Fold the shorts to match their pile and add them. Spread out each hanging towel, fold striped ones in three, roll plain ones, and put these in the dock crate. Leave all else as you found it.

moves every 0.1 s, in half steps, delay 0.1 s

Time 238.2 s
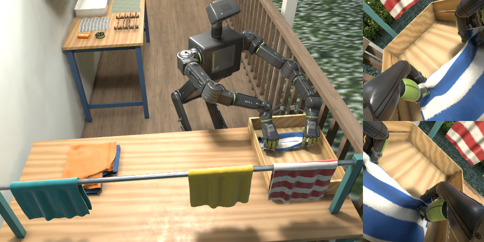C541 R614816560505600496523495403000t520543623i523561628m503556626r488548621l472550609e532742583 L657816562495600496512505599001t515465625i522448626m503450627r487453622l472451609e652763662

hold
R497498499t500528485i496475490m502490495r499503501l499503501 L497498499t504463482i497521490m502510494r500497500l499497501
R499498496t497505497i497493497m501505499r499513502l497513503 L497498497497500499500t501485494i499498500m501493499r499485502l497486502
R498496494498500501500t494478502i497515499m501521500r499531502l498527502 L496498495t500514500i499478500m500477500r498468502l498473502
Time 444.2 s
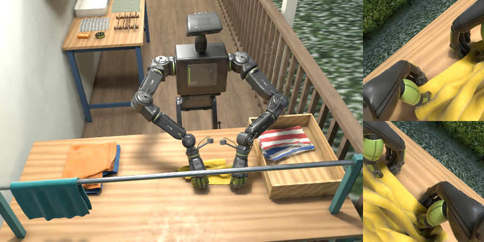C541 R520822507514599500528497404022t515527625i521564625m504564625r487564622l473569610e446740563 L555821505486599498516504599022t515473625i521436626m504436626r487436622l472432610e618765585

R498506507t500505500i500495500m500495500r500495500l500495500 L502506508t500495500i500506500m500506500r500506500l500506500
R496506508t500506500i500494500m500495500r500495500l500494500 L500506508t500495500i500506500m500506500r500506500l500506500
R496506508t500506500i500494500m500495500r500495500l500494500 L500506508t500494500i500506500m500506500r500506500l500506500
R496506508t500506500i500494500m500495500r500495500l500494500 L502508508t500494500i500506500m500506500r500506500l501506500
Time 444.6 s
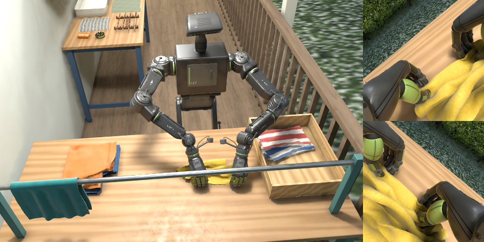C541 R520822508514599500528496404011t515532625i521558626m504558626r487558622l472562610e445740563 L555821506486599498516504599010t515468625i521443626m504443626r487444622l472439610e619765585

R496506508t500506500i500494500m500494500r500495500l500494500 L502508508t500494500i500506500m500506500r500506500l501507500
R496506508t501507500i500494500m500494500r501495500l500494500 L502506508t500494499i500507499m500507499r500506499l500506499
R496506508t500507499i500493498m500494499r501494500l500494500 L502508508t500493499i500507498m500507499l500506499
R496506508t500508499m500494499r500494500l500494500 L503508510t500495498i500505498m500503498l500505500
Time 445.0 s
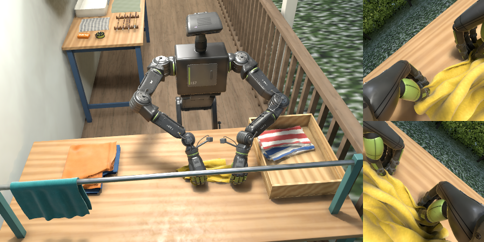C541 R520822509514599500528496404001t515536626i521553626m504552626r487552622l472555610e444740563 L555821507486599498516504599001t515464625i521447626m503449627r487451622l472447609e620766586

R497508509t501515495i499491497m500495498l500495499 L502508512t502479492i499513495m501507496
Rt503530487i498484493m501491495 Lt504466484i498521491m502510494r500501500
Rt505542477i497477488m502487492 Lt505459478i497525488m502513493
Rt506542477i498475488
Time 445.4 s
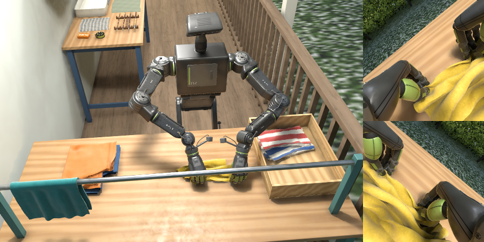C541 R520822510514599500528496404000t514538625i519552626m504552626r487547622l472549609e443740563 L555821508486599498516505599000t515463625i521448626m505450626r487453621l472451610e621766587

hold
L503508503
Ri497476488 Li497525488
hold
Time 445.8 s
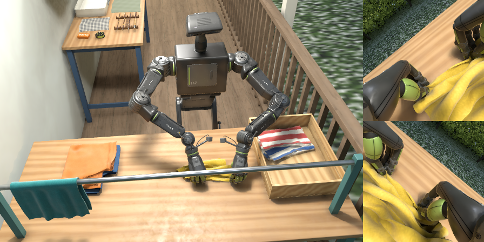C541 R519822510514599500528496404000t516539625i522551626m509552626r487547622l472549609e443740564 L555821508486599498516504599000t514462624i522448626m502450626r487453621l472451610e621766587

hold
R499496503 L501496504
R500482500 L501484504
R500462500 L501464504499500498500
R499446503496500499500 L502446506496500499500t505467484i497521491m503510495
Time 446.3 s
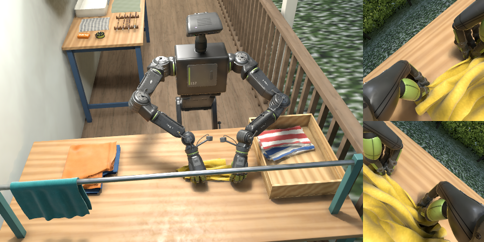C541 R520819510514599500528496404000t516539625i522551626m509552626r487547622l472549609e443738564 L555818508487599498516504599000t514461624i522448626m502450626r487453621l472451610e621764586

R498440507494500500500 L501440510494500500500t504475489i498517493m503508496
R499440509491500499500e489468505 L500440513491500499500t503480493i498513495m503506497
R497442511491500499500e486464509 L498444515491500499500i500514495
R497444511494500500500 L501444516494500500500
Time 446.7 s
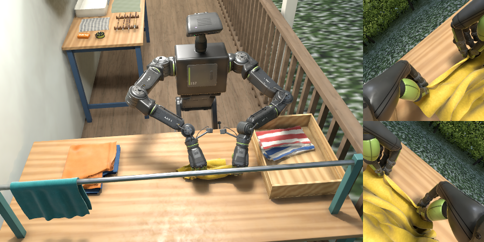C541 R519806511515599494528490404000t516539625i522551626m509552626r487547622l472549609e439731565 L555806510487599492516510598000t514463625i521448626m504449626r487453621l472451610e625760588

R497444511494502500500 L499444517494500500500e514474504
R499442511494500500500 L500444519494500500500t502478492m500508496
R497442511494500500500 L498444520494500500500
R497444511496500499500 L497446518496500499500
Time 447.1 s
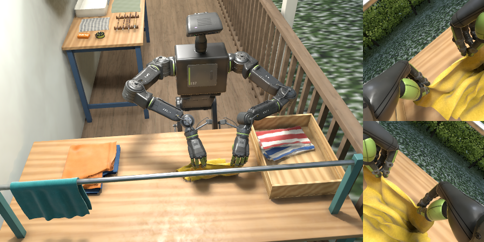C541 R519794513515598489527486405000t516539625i522551626m509552626r487547622l472549609e436724567 L555794514487598487516515598000t515462625i523449626m503450626r487453621l472451610e628755589

R499454511496500499500 L498456515496500499500
R498466507 L499468511497500499500
R499482503 L500482506
R499494503
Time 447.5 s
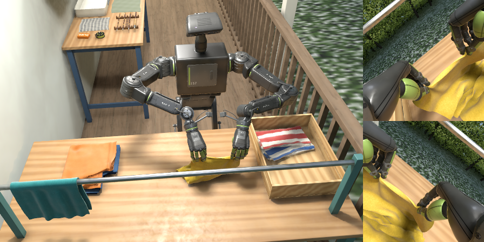C541 R519787514515598487527484405000t516539625i522551626m509552626r487547622l472549609e435721569 L555787516488598485516517597000t515462625i523449626m503450626r487453621l472451610e629753589

hold
hold
R499498503
hold
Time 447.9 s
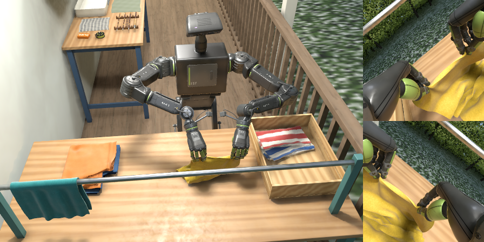C541 R519787514515598487527484405000t516539625i522551626m509552626r487547622l472549609e435721569 L555787516488598485516516597000t515462625i523449626m503450626r487453621l472451610e629753589

hold
hold
hold
hold
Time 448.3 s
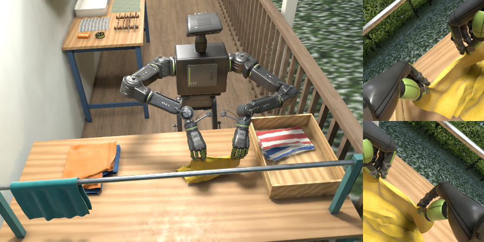C541 R519787514515598487527484405000t516539625i522551626m509552626r487547622l472549609e435721569 L555787516488598485516516597000t515462625i523449626m503450626r487453621l472451610e629753589

hold
hold
hold
hold
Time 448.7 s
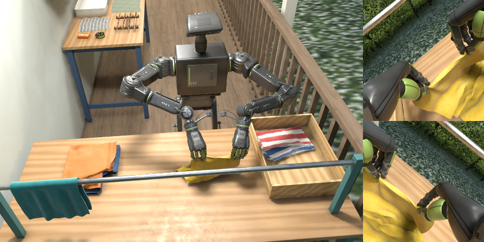C541 R519787514515598487527484405000t516539625i522551626m509552626r487547622l472549609e435721569 L555787516488598485516516597000t515462625i523449626m503450626r487453621l472451610e629753589

hold
R500486506 L499486504
R499474511 L499474509
R498460515e497474509 L497458516
R498450520498500501500e495468512 L496448520
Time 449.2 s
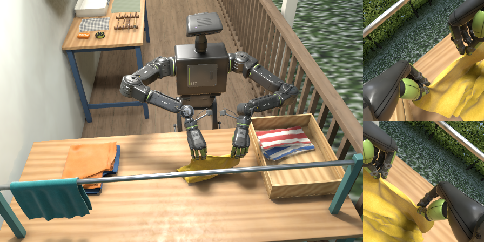C541 R519784515515598488527484405000t516539625i522551626m509552626r487547622l472549609e434718570 L555784517488598486516516597000t515462625i523449626m503450626r487453621l472451610e629751589

R498446521e493470513 L496446522498500501500
R499446523e494470514 L497446524
R499448523499500498500e494472514 L497448524
R499448523 L495446525
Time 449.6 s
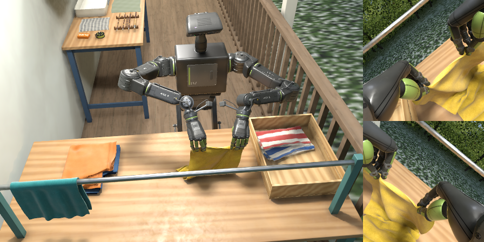C541 R519772519515598487527483405000t516539625i522551626m509552626r487547622l472549609e432711573 L555772521487598484515517597000t514462625i523449626m503450626r487453621l472451610e631746589

R497448524 L495446525
R498448526 L497446524501500502500
R500446527 L498448526503500501500
R500448527503500501500e499488509 L498448526e500468500
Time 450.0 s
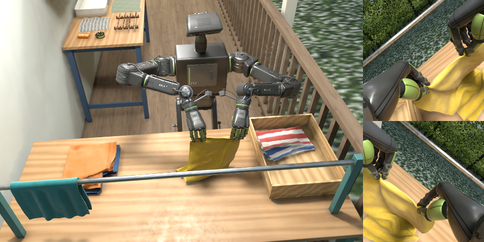C541 R518761524515598486527482405000t516539625i522551626m509552626r487547622l472549609e430706577 L554761526487598485515517597000t514462625i523449626m503450626r487453621l472451610e631741589

R498448526504500501500e499472517 L496448526504502501500
R496450526506500500500e498464521 L498448526506502500500
R498448528e498470520 L498448528
R498448528504500501500e499478517 L496448528504500499500
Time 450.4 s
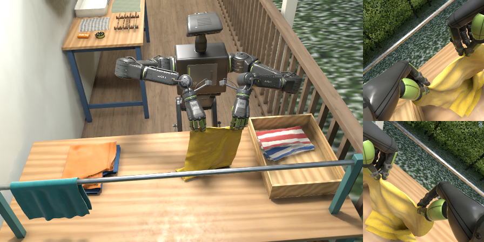C541 R518751530515598489527486405000t516539625i522551626m509552626r487547622l472549609e430700581 L554751532486598488516514598000t514462625i523449626m503450626r487453621l472451610e631734589

R498448528504500501500e499478517 L496450528504500501500
R499450530504498501500 L496448528504500501500
R497452530504498501500 L498450528504500499500
R497450530504500501500 L497450530504502499500
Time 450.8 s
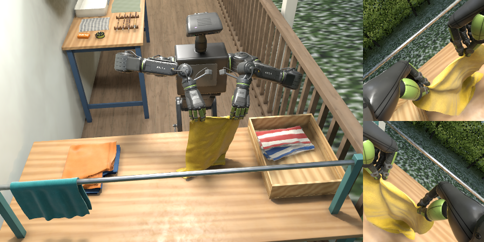C541 R518740536514599492527489404000t516539625i522551626m509552626r487547622l472549609e429695585 L553740538486599491516511598000t514462625i523449626m503450626r487453621l472451610e629728589

R497450530504500501500 L497450530504502501500
R497452532504500501500 L497452530506500500500
R497452532504498501500 L497450532506500500500
R497454532506498500500e503480518 L497452532506500500500
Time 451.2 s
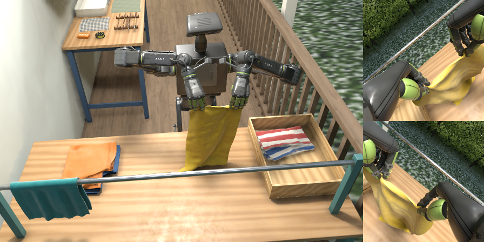C541 R517730542514599495527492404000t516539625i522551626m509552626r487547622l472549609e429692588 L553730544486599495516508598000t514462625i523450626m503450626r487453621l472451610e628721589

R498452534506500500500 L497452532506500500500
R498452534507500502500 L496454535506502500500
R499454536507498502500 L497454537506502500500
R497454537508498500500 L497454537506500500500e493456513
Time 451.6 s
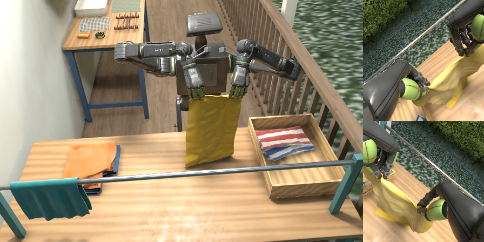C541 R517720549513599500528497404000t516539625i522551626m509552626r487547622l472549609e430687592 L552720552486599499517503598000t514462625i523450626m503450626r487453621l472451610e625715589

R497456537508500500500 L496454535508500500500e499448523
R497456537506500500500 L497454537508502500500e498450526
R497458539507498502500 L497456539508502500500e498456526
R497458539507498502500 L497458539506500500500e496456526
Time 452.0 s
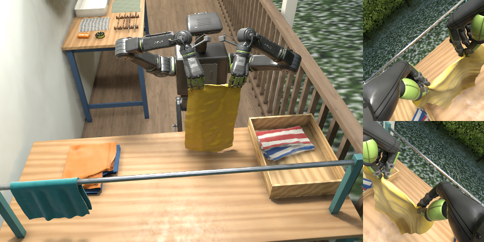C541 R517711557513599506528502404000t516539625i522551626m509552626r487547622l472549609e431684595 L552711559486599505518497598000t514462625i523450626m503450626r487453621l472451610e625704595

R497466532506500500500 L497466530506500500500e496464522
R497476524504500501500 L499476523e497476516
R497488511 L498488513e498488507
R499496504
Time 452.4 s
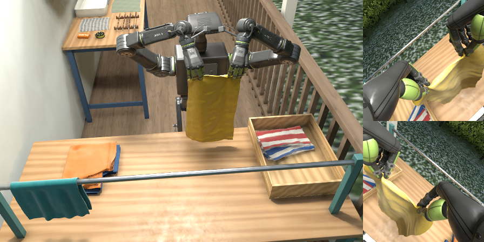C541 R516705563512599510528506404000t516539625i522551626m509552626r487547622l472549609e432682597 L552705565486599509518494598000t514462625i523450626m503450626r487453621l472451610e624699598

R501498502502500499500
hold
hold
hold
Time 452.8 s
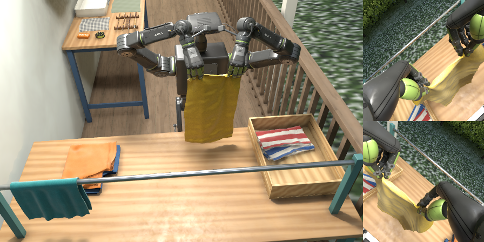C541 R516705563513599511528507404000t516539625i522551626m509552626r487547622l472549609e432682597 L552705565486599509518494598000t514462625i523450626m503450626r487453621l472451610e624699598

hold
hold
hold
hold
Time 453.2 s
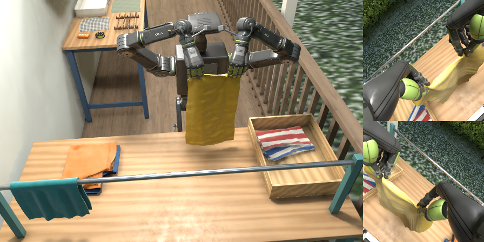C541 R516705563513599510529507404000t516539625i522551626m509552626r487547622l472549609e432682597 L552705565486599509518494598000t514462625i523450626m503450626r487453621l472451610e624699598

hold
B498498500
B490491500
B480481500
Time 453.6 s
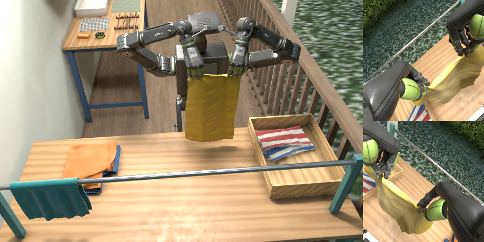C541 R516705563512599511528507404000t516539625i522551626m509552626r487547622l472549609e430682598 L552705565486599509518494598000t514462625i523450626m503450626r487453621l472451610e623699600

B469472500
B462465500
B457461500
B457461500
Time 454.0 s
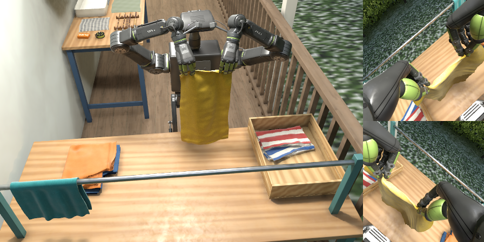C541 R502704577513599510529506404000t516539625i522551626m509552626r487547622l472549609e414682613 L537704579486599509518494598000t514462625i523450626m503450626r487453621l472451610e607698614

B461465499
B468471499
B477479500
B488489500
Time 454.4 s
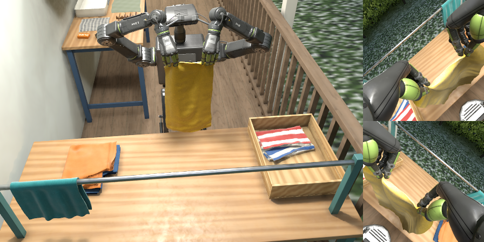C541 R485704593513599510528506404000t516539625i522551626m509552626r487547622l472549609e401682626 L521704595487599508518494598000t514462625i523450626m503450626r487453621l472451610e594699628

hold
hold
hold
hold
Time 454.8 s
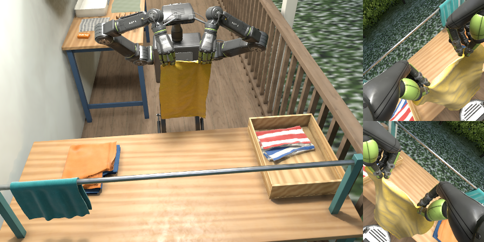C541 R485705593512599511528507404000t516539625i522551626m509552626r487547622l472549609e400682627 L521705595486599509518494598000t514462625i523450626m503450626r487453621l472451610e593699628

hold
hold
hold
hold
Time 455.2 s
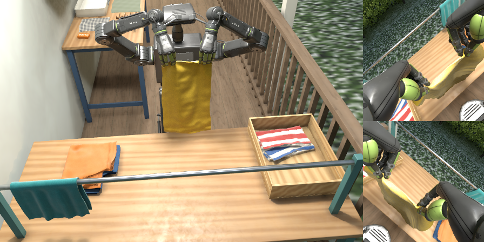C541 R485704594513599510528506404000t516539625i522551626m509552626r487547622l472549609e400682627 L520704596486599509518494598000t514462625i523450626m503450626r487453621l472451610e593699628

hold
hold
hold
hold
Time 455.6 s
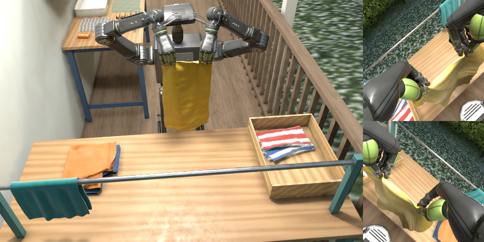C541 R485705593513599511528507404000t516539625i522551626m509552626r487547622l472549609e400682627 L520705595486599509518494598000t514462625i523450626m503450626r487453621l472451610e593699628

hold
hold
hold
hold
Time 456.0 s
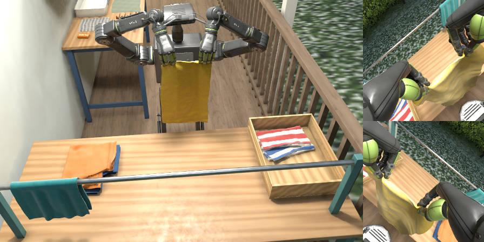C541 R485705594513599510528507404000t516539625i522551626m509552626r487547622l472549609e400682627 L520705596486599509518494598000t514462625i523450626m503450626r487453621l472451610e593699628

hold
hold
hold
hold
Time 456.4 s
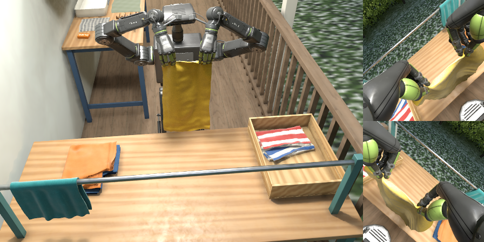C541 R485705593513599510528507404000t516539625i522551626m509552626r487547622l472549609e400682627 L520705596486599509518494598000t514462625i523450626m503450626r487453621l472451610e593699628

hold
hold
hold
hold
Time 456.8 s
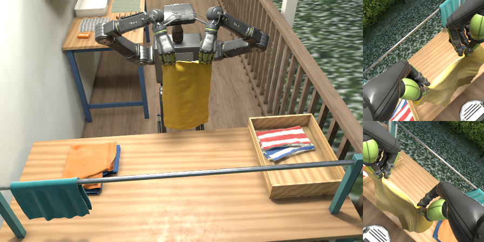C541 R485705593513599510528507404000t516539625i522551626m509552626r487547622l472549609e400682627 L520705596486599509518494598000t514462625i523450626m503450626r487453621l472451610e593699628

hold
hold
hold
hold
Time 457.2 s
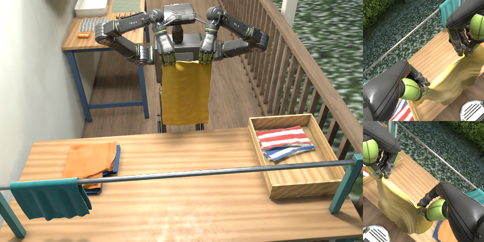C541 R485705593513599510528507404000t516539625i522551626m509552626r487547622l472549609e400682627 L520705596486599509518494598000t514462625i523450626m503450626r487453621l472451610e593699628

hold
hold
hold
hold
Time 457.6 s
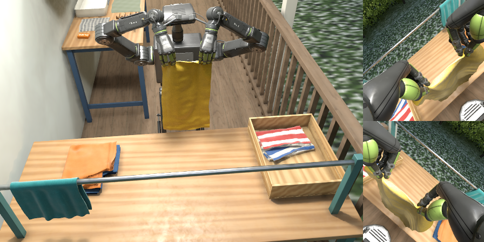C541 R485705593513599510528507404000t516539625i522551626m509552626r487547622l472549609e400682627 L520705596486599509518494598000t514462625i523450626m503450626r487453621l472451610e593699628

hold
hold
hold
hold
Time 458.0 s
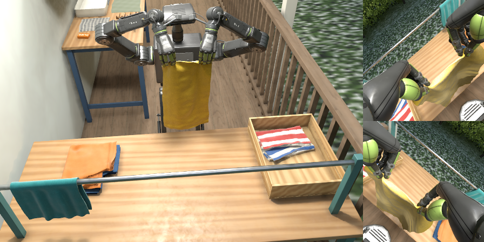C541 R485705593513599510528507404000t516539625i522551626m509552626r487547622l472549609e400682627 L520705596486599509518494598000t514462625i523450626m503450626r487453621l472451610e593699628

hold
hold
hold
hold
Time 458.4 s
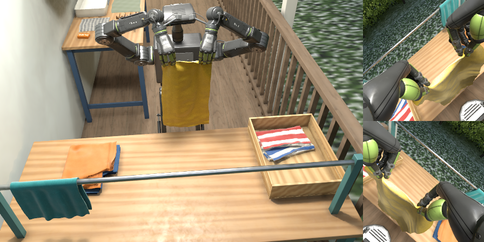C541 R485705593513599510528507404000t516539625i522551626m509552626r487547622l472549609e400682627 L520705596486599509518494598000t514462625i523450626m503450626r487453621l472451610e593699628

hold
hold
hold
hold
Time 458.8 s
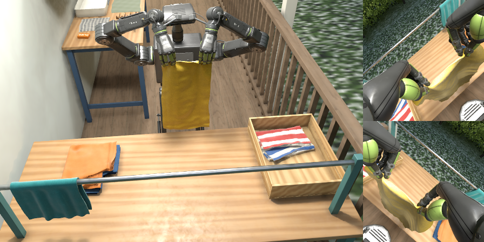C541 R485705593513599510528507404000t516539625i522551626m509552626r487547622l472549609e400682627 L520705596486599509518494598000t514462625i523450626m503450626r487453621l472451610e593699628

hold
hold
R499510503 L499510503
R500522500 L500522500
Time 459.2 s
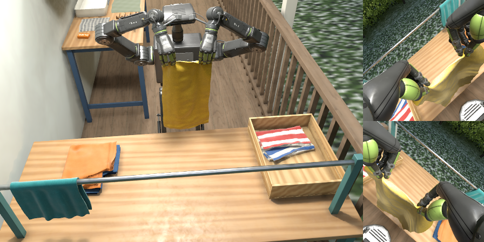C541 R485705594513599510528506404000t516539625i522551626m509552626r487547622l472549609e400682627 L520705596486599509518494598000t514462625i523450626m503450626r487453621l472451610e593699628

R500536494498500501500 L500536494498500501500
R500546487496498499500 L501546489496498499500
R501548483494500500500 L502548485496498499500
R500548481493502498500 L500546481494500500500
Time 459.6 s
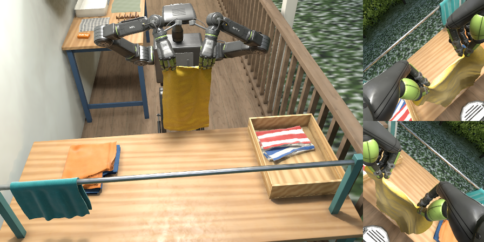C541 R485714591512599508529505404000t516539625i522551626m509552626r487547622l472549609e398686625 L520714593487599507517496598000t514462625i523450626m503450626r487453621l472451610e596705627

R502544479491500499500e491512492 L501544477492500500500
R502542474491500499500 L502544474492498500500
R501540470491500499500 L503540470492498500500
R500538466492502500500 L502538466491500499500
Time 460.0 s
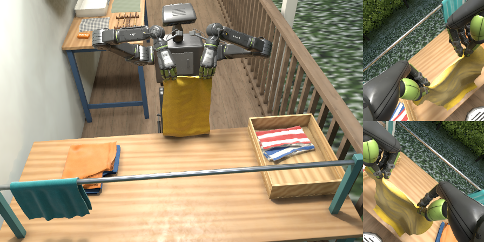C541 R486724585513599502529498404000t516539625i522551626m509552626r487547622l472549609e396689622 L521724587486599501516501599000t514462625i523450626m503450626r487453621l472451610e599711627

R501534462494502500500 L501536464491500499500
R502534460493500498500 L501534462494500500500
R502532460493500498500 L502532460494498500500
R500530460494502500500 L502530460494498500500
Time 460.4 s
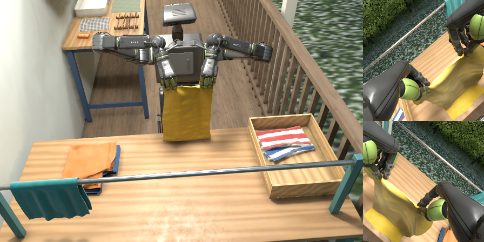C541 R486732576514599497528493404000t516539625i522551626m509552626r487547622l472549609e397693618 L521732578487599496516506598000t514462625i523450626m503450626r487453621l472451610e600716625

R500532460494502500500e506512486 L503532461494500500500e503518495
R503532461e506514486 L503534461494500502500e503518495
R503534461496500499500e507518483 L503534461494500502500
R501534462496500499500e507520481 L501534462496500499500
